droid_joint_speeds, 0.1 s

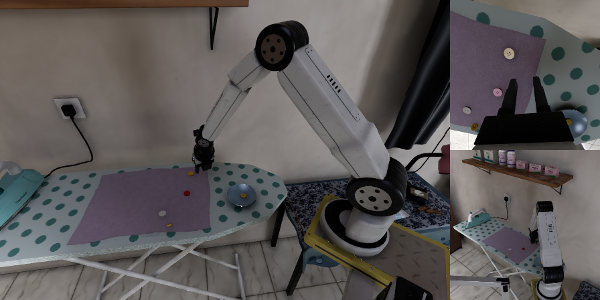R joints 0 42 107 -29 16 -128, 601 -23 921, 29 -13 -95, -43 -90 -1, 27. Camera 163 411 1461, 49 -64 -60, -80 -61 0

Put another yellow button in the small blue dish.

[0.00, 0.37, -0.61, 0.47, 0.15, -0.82, 0.61]
